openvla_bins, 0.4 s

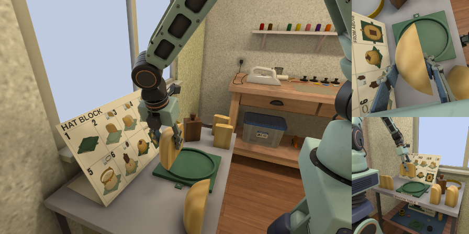R -26 82 622, 13 67 73, 94 16 -31, 56. Base. Camera 496, 2 -90 -43

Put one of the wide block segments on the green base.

141 117 178 128 132 129 88 128 128 128
